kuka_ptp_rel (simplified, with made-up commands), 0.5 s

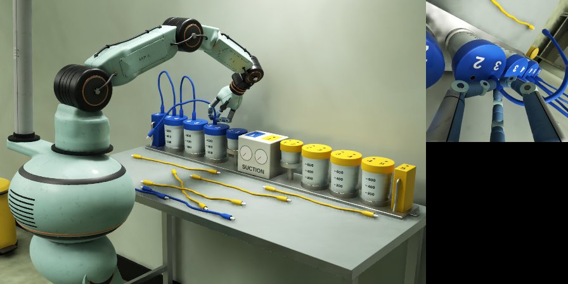R joints 4 61 54 42 70 -108, 658 108 166, -1 62 -78, 8 78 62, 7, tips 0 -10 140, 11 7 146, -9 7 146. Torso joints 315. Base. Camera -971 -1304 676, 72 63 -27, 66 -75 0

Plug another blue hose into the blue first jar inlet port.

GRIP(43.3)
